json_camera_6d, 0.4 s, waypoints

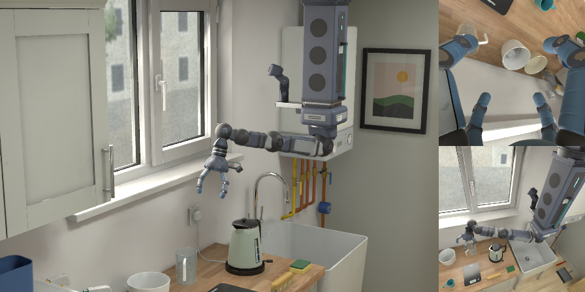R -34 187 2594, -21 97 -7, -66 -20 -72, 115, tips 0 -68 147, 64 0 147, 0 64 147, -64 0 147. Base. Camera 1145, 0 -98 -20
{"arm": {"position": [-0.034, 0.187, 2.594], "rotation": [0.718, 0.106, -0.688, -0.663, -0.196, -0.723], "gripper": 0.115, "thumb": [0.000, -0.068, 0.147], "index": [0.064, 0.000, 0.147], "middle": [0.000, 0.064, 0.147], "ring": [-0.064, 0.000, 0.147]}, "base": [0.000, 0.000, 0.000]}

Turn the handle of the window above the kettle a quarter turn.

{"arm": {"position": [-0.050, 0.141, 2.562], "rotation": [0.639, 0.031, -0.768, -0.669, -0.470, -0.575], "gripper": 0.087, "thumb": [0.000, -0.055, 0.147], "index": [0.046, 0.000, 0.147], "middle": [0.000, 0.046, 0.147], "ring": [-0.046, 0.000, 0.147]}, "base": [0.000, 0.000, 0.000]}
